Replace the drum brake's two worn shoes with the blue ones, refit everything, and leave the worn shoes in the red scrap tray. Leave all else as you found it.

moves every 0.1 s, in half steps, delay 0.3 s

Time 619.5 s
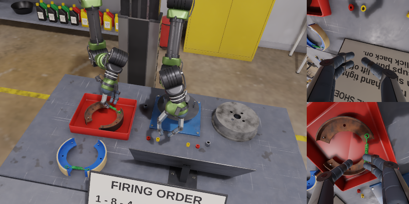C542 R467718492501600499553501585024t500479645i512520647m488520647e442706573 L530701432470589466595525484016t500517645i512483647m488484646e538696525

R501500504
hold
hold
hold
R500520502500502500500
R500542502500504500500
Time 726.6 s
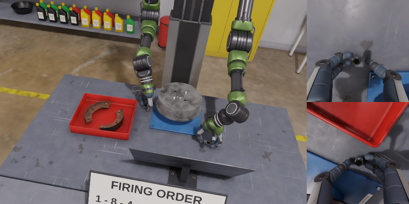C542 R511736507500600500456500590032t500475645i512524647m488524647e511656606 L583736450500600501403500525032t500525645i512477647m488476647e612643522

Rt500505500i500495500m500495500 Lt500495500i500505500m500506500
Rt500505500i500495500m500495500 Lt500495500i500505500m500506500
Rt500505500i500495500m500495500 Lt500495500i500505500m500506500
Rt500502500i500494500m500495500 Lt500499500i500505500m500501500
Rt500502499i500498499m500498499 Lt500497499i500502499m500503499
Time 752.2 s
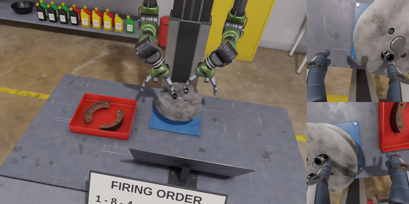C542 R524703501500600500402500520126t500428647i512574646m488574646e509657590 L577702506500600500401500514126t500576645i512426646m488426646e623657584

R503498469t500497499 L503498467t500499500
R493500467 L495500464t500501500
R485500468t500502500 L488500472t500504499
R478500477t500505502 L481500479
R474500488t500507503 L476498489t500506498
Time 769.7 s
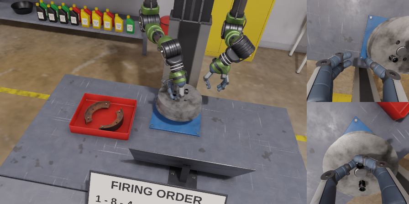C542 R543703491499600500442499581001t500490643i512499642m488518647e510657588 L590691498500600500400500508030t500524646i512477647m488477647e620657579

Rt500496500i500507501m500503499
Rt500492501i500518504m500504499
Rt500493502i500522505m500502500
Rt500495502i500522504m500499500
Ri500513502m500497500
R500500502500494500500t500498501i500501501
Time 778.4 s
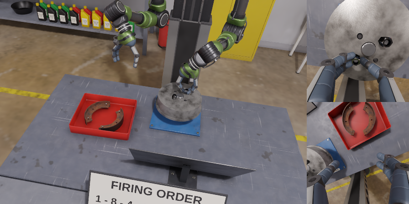C542 R483678522497598482414506551089t500446646i512553647m488552647e521656602 L557703504500600501400500508009t500511645i512486646m488483647e620657575

Lt500475486i500520491m500523490
Lt500475485
Lt500474484i500521490m500524489
hold
Lt500473484i500522490
R502500502 L502496502t500473483i500523489m500525488
L504494499t500472483
Lt500471482m500526488
Lt500470480i500525487m500527486
Lt500469479m500528486
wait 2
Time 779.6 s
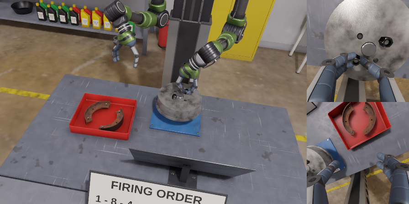C542 R483678522497598482414506551089t500446646i512553647m488552647e521656602 L558703504501600501400501508007t500511644i512488646m488485646e620657575

L502494502500514500500
L504494501500530500500
L504494501500540502500
L504494501498544502500
L504494501498544502500
L504494501500544500500
L504494501500544500500
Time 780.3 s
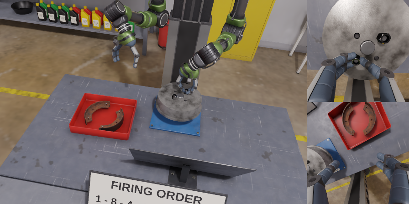C542 R483678522497598482414506551089t500446646i512553647m488552647e521656602 L558703504501600501403500524007t500511644i512488646m488486646e619657573

L504494501500546500500
L504494501500546500500
L506494501500546502500
L506494501500544502500
L506494501500542500500
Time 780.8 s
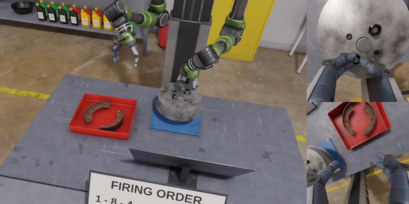C542 R483678522497598482414506551089t500446646i512553647m488552647e521656603 L558703504501600500416501554007t500511644i512488646m488486646e617657569

L504494501500530500500
hold
hold
hold
L502498502
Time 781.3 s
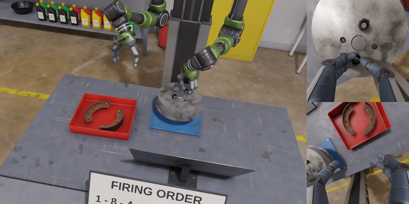C542 R483678522497598482414506551089t500446646i512553647m488552647e521656603 L558703504501600500434500575007t500511644i512488646m488486646e614657565

hold
hold
hold
R502498502 L502500502500500500500
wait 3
Lt500470481m500526488
Lt500485492i500512495m500513495
Lt500501500i500500501m500500501
Lt500501500i500498500m500498500
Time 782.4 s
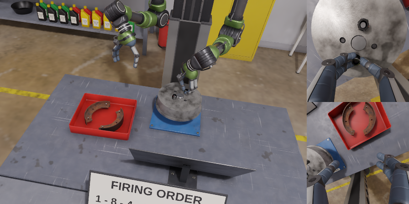C542 R483678522497598482414506551089t500446646i512553647m488552647e521656603 L558703505501600500435501576007t500511644i512488646m488486646e614657564

Lt500502500i500497500m500497500
Lt500502499i500496499m500497499
Lt500506500i500494500m500495500
L500498502t500508500i500493500m500495499
Lt500505501i500495501m500497500
Li500499501m500500501
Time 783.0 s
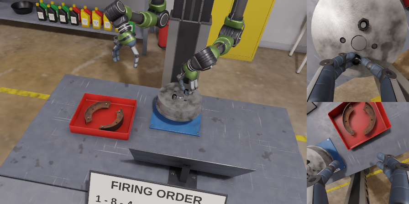C542 R483678522497598482414506551089t500446646i512553647m488552647e521656603 L558703504501600500435501576015t500515644i512484646m488482647e614657564

Lm500501500
L502498502500482500500i500501500m500501500
L504494499500454500500
L504494499500430500500
L502496498500418500500
L500498500500414500500
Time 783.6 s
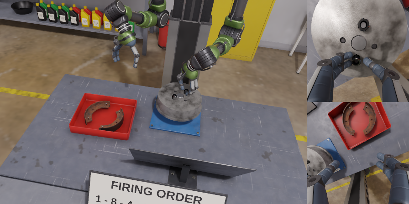C542 R483678522497598482414506551089t500446646i512553647m488552647e521656603 L558703504501600500433501575025t500521645i512479647m488479647e614657564

L500498500498412500500
L500498500498412502500
L500500500498412502500t500499500i500501500m500501500
L500498500498430502500t500495500i500505500m500505500
hold
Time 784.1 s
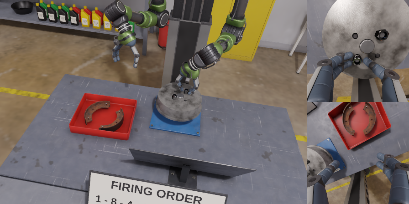C542 R483678522497598482414506551089t500446646i512553647m488552647e521656603 L558702504501600501404501526025t500521645i512480647m488479647e619657572

Lt500495500i500505500m500505500
L500500502500496500500t500495500i500505500m500501500
Lt500495500i500505500
Lt500501500i500505500
Lt500499499i500501499m500503499
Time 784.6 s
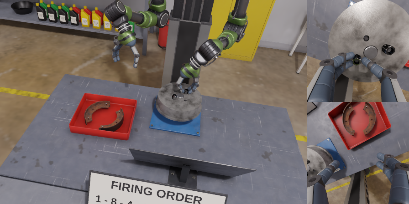C542 R483678522497598482414506551089t500446646i512553647m488552647e521656602 L558702503500600501402500483016t500517645i512484647m488483647e622657578

L500498502t500485493i500511495m500514495
Lt500473486i500520490m500522491
Lt500471483i500522489m500524489
Lm500524489
Lt500473484
Lt500471482i500523488m500527487
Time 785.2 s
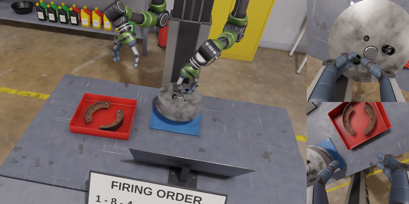C542 R483678522497598482414506551089t500446646i512553647m488552647e521656603 L558703503500600501402500482008t500512644i512489646m488484646e622657578

Lt500469480i500524487m500528486
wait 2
L500498502498516500500
L500498502500530500500
L503496504500540500500
L503496504500544500500
L503496504500544502500
L503496504500544502500
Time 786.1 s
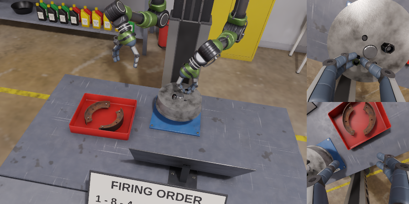C542 R483678522497598482414506551089t500446646i512553647m488552647e521656603 L558703503501600500401501489007t500511644i512490646m488484646e622657577

L503496504500544502500
L503496504500544500500
L503496506500536500500
L505496507500526500500i500514493m500530485
L507496505500518500500t500471482i500507496m500529485
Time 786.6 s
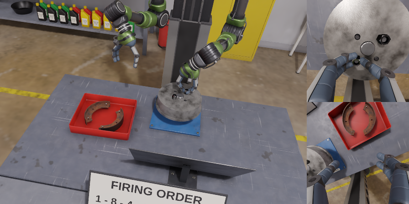C542 R483678522497598482414506551089t500446646i512553647m488552647e521656603 L558703503500600500403500524007t500511644i512491645m488484646e619657573

L507498505500516500500
L507498505500516500500
L507498505500516500500
L507498505500516500500
L507498505502516500500
